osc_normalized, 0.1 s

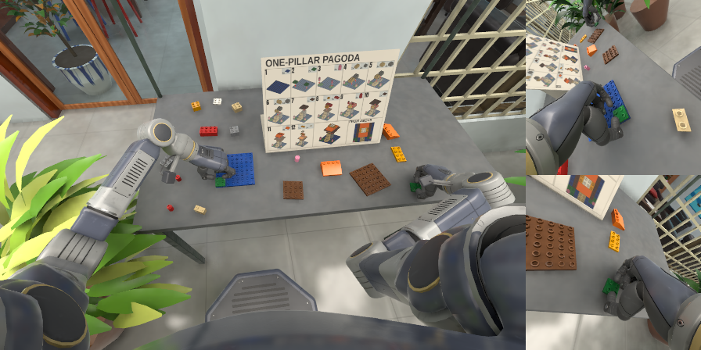R 372 -543 1, 0 0 -100, 95 -30 0, 12, tips 17 28 106, 17 67 108, 6 44 74, -10 41 66, -21 39 59. L 465 90 32, 1 0 -100, 3 100 0, 12, tips 17 -28 106, 18 -66 107, 6 -44 67, -10 -42 58, -22 -41 53. Base. Camera 100 -8 644, 51 -6 -86, -12 -99 0

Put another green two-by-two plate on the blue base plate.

[0.000, 0.000, 0.000, 0.000, 0.000, 0.000, 0.74, 0.000, 0.000, 0.000, 0.000, 0.000, 0.000, 0.000, 0.000, 0.000, 0.000, 0.000, 0.000, 0.000, 0.000, 0.000, -0.001, 0.000, 0.037, 0.000, 0.000, 0.000, 0.75, 0.000, 0.000, 0.000, 0.000, 0.000, 0.000, 0.000, 0.002, 0.008, 0.000, -0.003, 0.008, -0.001, 0.006, 0.005, 0.000, 0.000, 0.000]
